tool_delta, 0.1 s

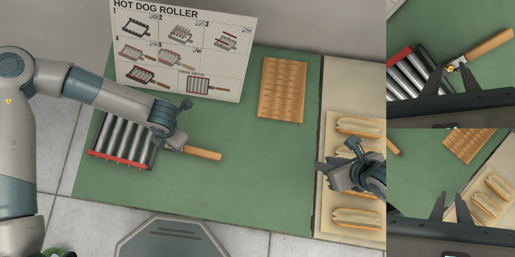R 353 912 181, -13 94 32, 92 0 39, 24. L -81 1031 270, 0 100 0, 79 0 -62, 46. Base. Camera 1911, -1 96 30, 100 1 0

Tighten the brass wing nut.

R500500500 L500500500501501472463 B500500500
